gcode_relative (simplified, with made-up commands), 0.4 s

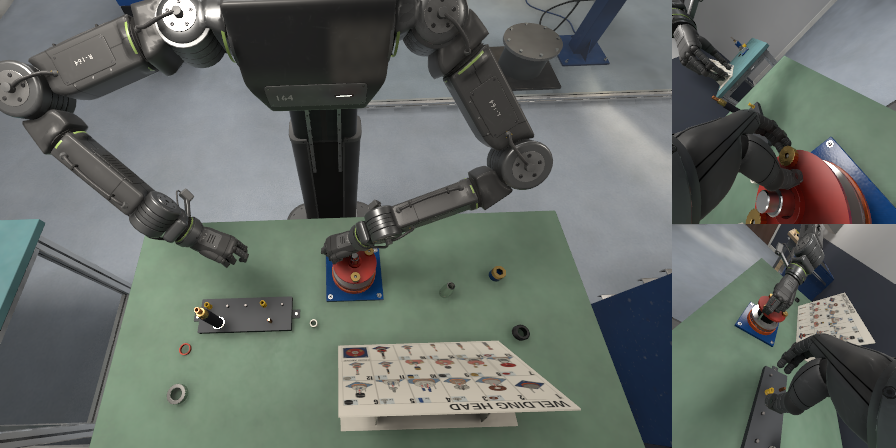R 342 -221 204, 0 0 -100, 26 97 0, 37, tips 12 15 105, 20 64 105, 5 64 106, -9 34 55, -18 33 50. L 309 32 114, 0 0 -100, -1 100 0, 29, tips 12 -15 105, 18 -58 105, 7 -55 103, -8 -34 55, -17 -33 50. Base. Camera 651 36 936, -46 -1 -89, 2 100 -2

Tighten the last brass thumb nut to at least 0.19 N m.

T1 G91 G1 X0.0 Y0.0 Z0.0 A0.0 B0.0 C0.0 S36.7
T2 G91 G1 X-0.2 Y-0.6 Z0.7 A0.0 B0.0 C12.9 S29.3
T2 M100 (thumb) 0.0 -2.0 0.0
T2 M100 (index) 0.5 -1.5 0.4
T2 M100 (middle) -0.8 -4.0 2.1
